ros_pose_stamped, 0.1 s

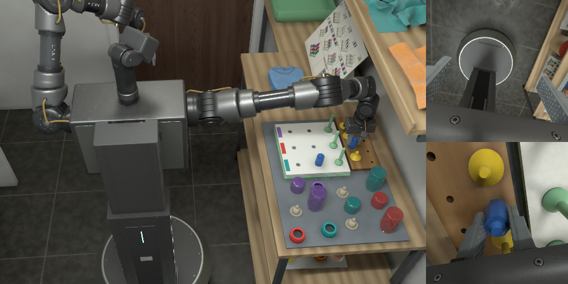R 125 -842 60, 0 0 -100, 1 100 0, 29. L 387 -9 286, 0 0 -100, 0 -100 0, 110. Base. Camera -1014 -149 1458, 64 -7 -76, -9 -100 2
right_pose: {position: {x: 0.1250, y: -0.8415, z: 0.0604}, orientation: {x: -0.004, y: -1.000, z: 0.000, w: 0.000}}
right_gripper: {position: 0.0286}
left_pose: {position: {x: 0.3869, y: -0.0094, z: 0.2863}, orientation: {x: 1.000, y: 0.000, z: 0.000, w: 0.000}}
left_gripper: {position: 0.1100}
base: {forward: 0.0000, left: 0.0000, turn_left: 0.000}

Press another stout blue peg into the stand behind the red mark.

right_pose: {position: {x: 0.1244, y: -0.8411, z: 0.0889}, orientation: {x: -0.004, y: -1.000, z: 0.001, w: 0.001}}
right_gripper: {position: 0.0000}
left_pose: {position: {x: 0.3871, y: -0.0093, z: 0.2862}, orientation: {x: 1.000, y: 0.000, z: 0.000, w: 0.000}}
base: {forward: -0.0001, left: 0.0001, turn_left: 0.000}
